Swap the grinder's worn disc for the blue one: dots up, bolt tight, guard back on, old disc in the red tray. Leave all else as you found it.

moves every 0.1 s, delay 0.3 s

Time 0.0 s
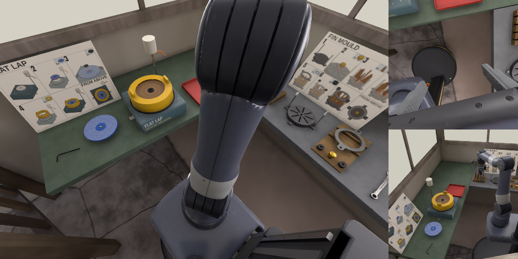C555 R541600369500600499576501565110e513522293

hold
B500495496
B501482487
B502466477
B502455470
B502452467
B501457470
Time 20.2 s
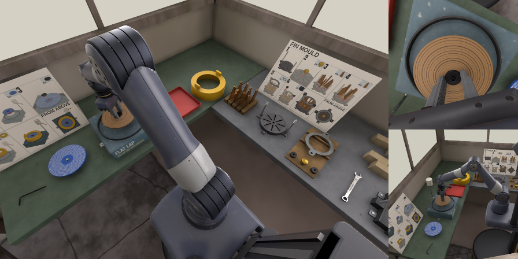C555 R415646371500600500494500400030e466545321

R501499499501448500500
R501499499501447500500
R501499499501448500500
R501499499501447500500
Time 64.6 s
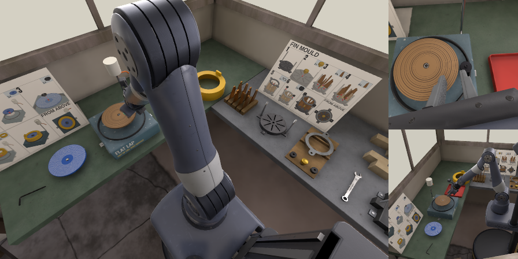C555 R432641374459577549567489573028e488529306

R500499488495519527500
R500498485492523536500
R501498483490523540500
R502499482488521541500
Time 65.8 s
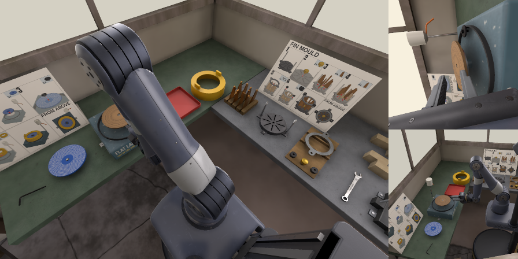C555 R432639356436520574521597493028e464544317

R499503499
hold
hold
hold
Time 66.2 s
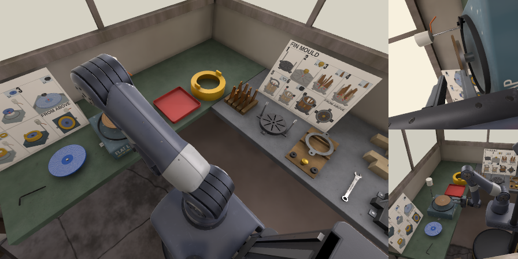C555 R430642353434501575500600499028e449562323

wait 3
R500500500
hold
R501500500
hold
R501500500
R500503501
R499506503
R496509506
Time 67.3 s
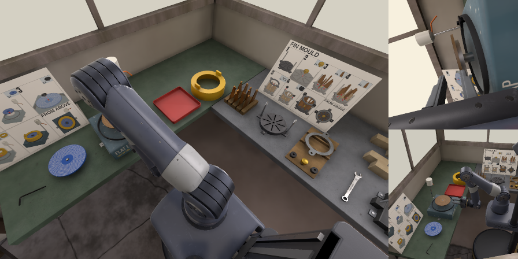C555 R430643353434500575500600500028e449562324

R494510509
R492506510
R492502510
R494500508
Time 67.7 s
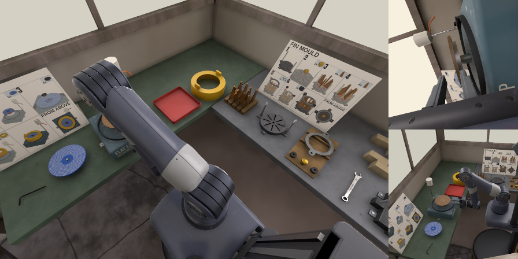C555 R428646355434500575500600500028e448566326

R496499506
hold
hold
hold
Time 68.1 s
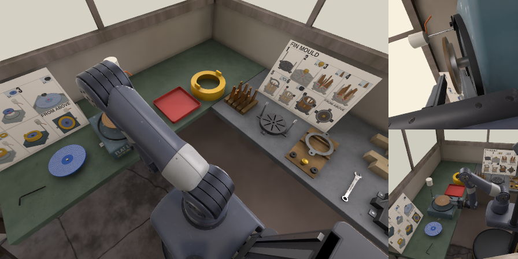C555 R425647359434500575500600500028e449565327

R501500500500500500472
hold
hold
hold
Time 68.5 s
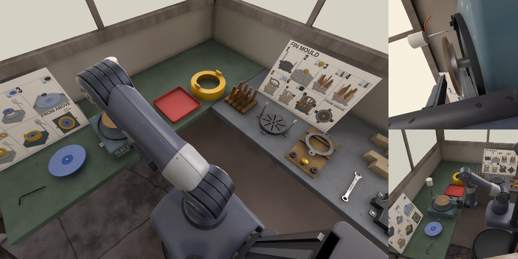C555 R425647360434500575500600500025e449565327

hold
hold
hold
hold
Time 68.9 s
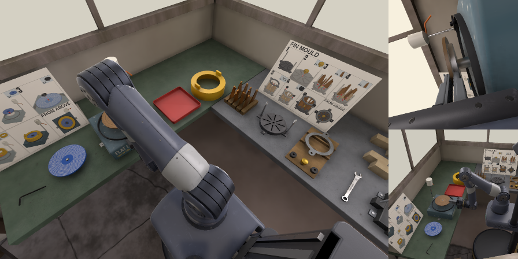C555 R425647360434500575500600500006e449565327

R501498500
R501496500
R501491500
R503485501
R511484508
R521486516
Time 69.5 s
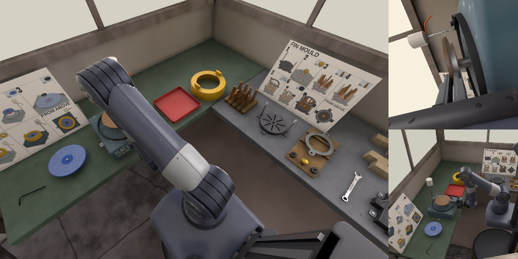C555 R425646360434501575501600499006e450564326

R534492525500500500500
R543498532
R547501536500500500500
R548502536
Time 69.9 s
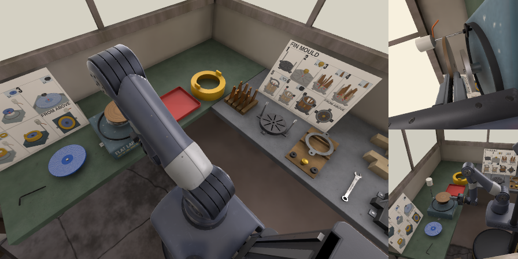C555 R431640365434501575501600499006e458558329

R547502535500500500500
R548502535499501499500
R548501536
R547502535
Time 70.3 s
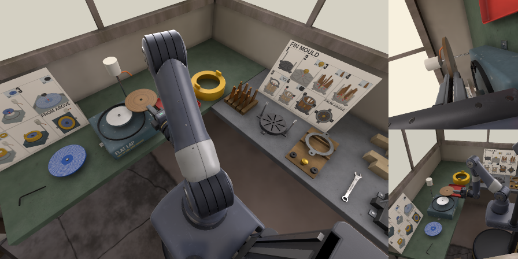C555 R453642382434503575502600498006e489557348

R546502534500500500500
R543502531
R533501523500501499500
R521500515
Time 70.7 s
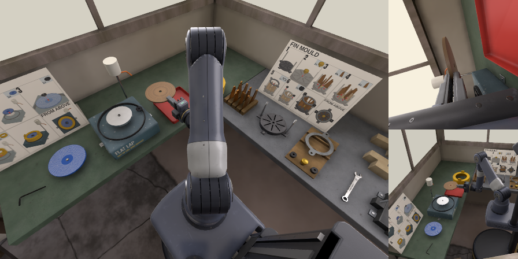C555 R474643398434504575503600497006e512557351

R509499507500500500500
hold
hold
hold
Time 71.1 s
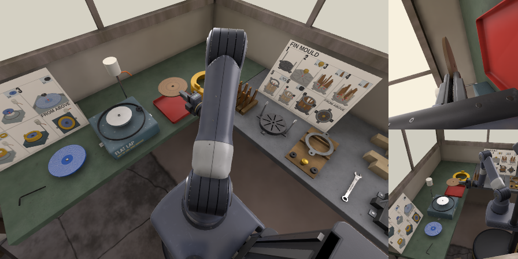C555 R483643405434505575504600496006e520557350

hold
hold
R499498499
hold
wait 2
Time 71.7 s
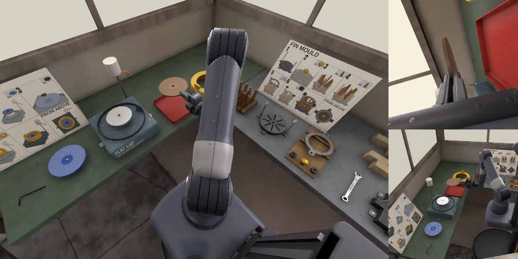C555 R483643405434506575504600496006e520557350

R500506498499500499500
R500516498496500497500
R500528497493500494500
R499536496492500493500
R499536496493500494500
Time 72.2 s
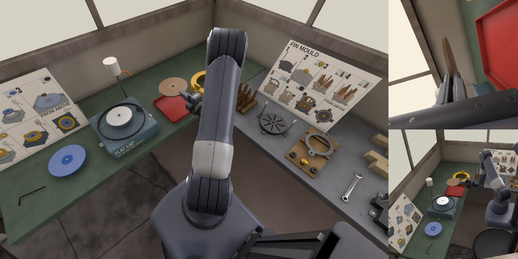C555 R483646405434508575505600494006e520558351

R500530498496500496500
R500521499498500498500
R500514499
R500507499
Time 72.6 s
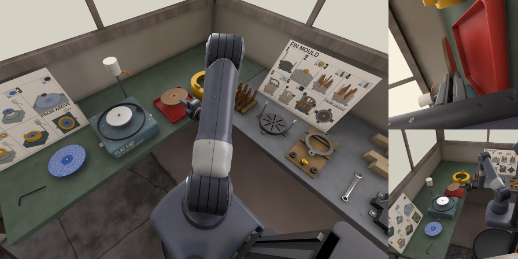C555 R483659404435521573514598484006e520563354

R500503499500500499510
R500500499495500496500
R500499500490500492512
R500498500488500490500
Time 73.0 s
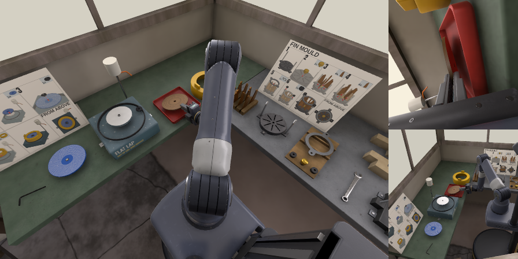C555 R483666403436525573516597482007e520568358

R500499499488500489509
R499500500488500489500
R499501500487500489503
R499503500487500489500
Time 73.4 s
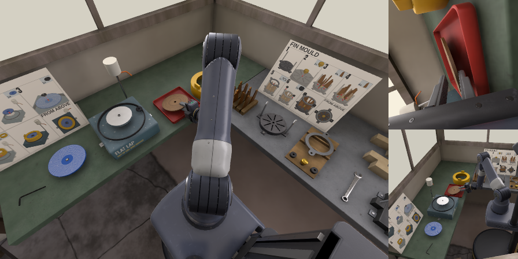C555 R483666404440542568528591468028e516557351

R499505500488500489500
R500506499488500489500
R501506499488501490500
R501503500493501494500
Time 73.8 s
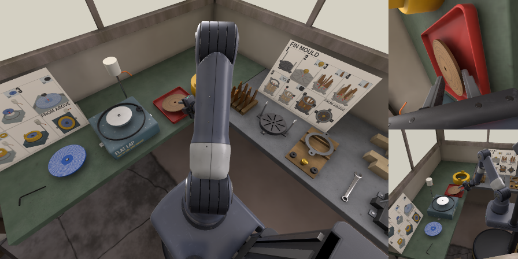C555 R483668404449564558542577452036e511550345

hold
hold
hold
hold
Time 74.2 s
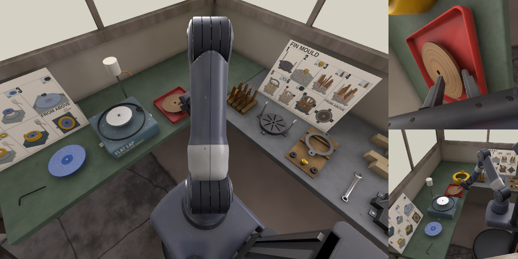C555 R483670404458576549550564442036e509548343

hold
hold
R501498498
R502496497
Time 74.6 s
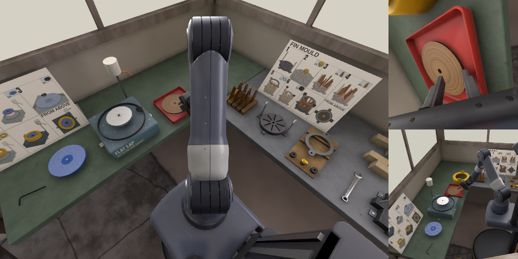C555 R483670404458576549550565442036e509548343

R505491494
R506486490
R502481484502500502500
R495477477504500504518
R482476471507499506500
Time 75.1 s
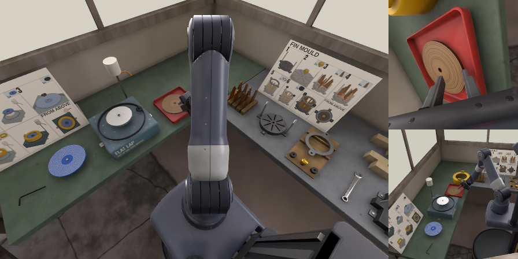C555 R484668402457576549550565442036e509546341

R471478467509499508500
R467480466510500509500
R467480466511501509500
R466484466509500508500
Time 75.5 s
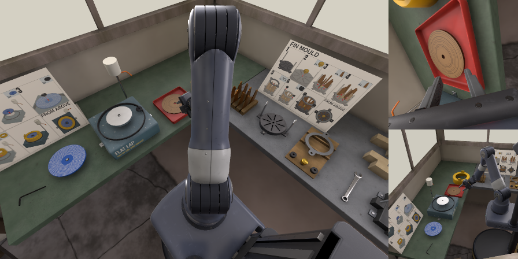C555 R479658391452569554545572448053e507538330

R464488466507500506500
R462493466505500505500
R461497465504500504500
R460499465503500503500
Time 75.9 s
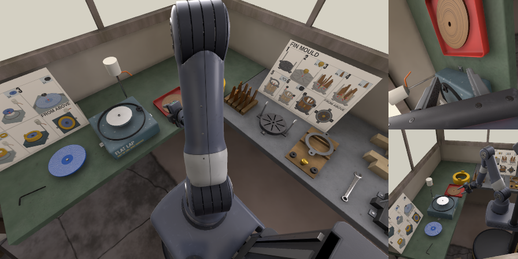C555 R466651378445556562537583458054e501535326

R460500465502500502500
R459500464502500502500
R459499465503500502500
R459499464503499503500
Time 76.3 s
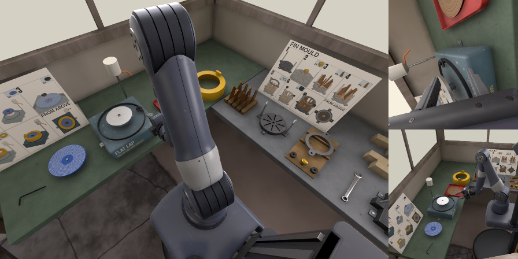C555 R450649363443549566532587463054e485536322

R460499464503499503500
R461498465502500503500
R460499465502500502500
R460500465503500502500
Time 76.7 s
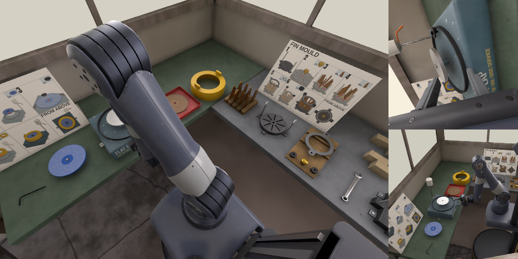C555 R429649345441543568529590468054e462540304

R460502466503500503500
R461506468504500504500
R461511469505500505500
R461515471505500505500
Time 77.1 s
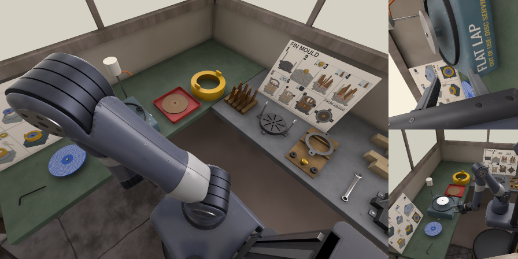C555 R412649330440539570526592471054e452543287

R461518472506499506500
R461518473506499506500
R464517474506500505500
R473512480504500504500
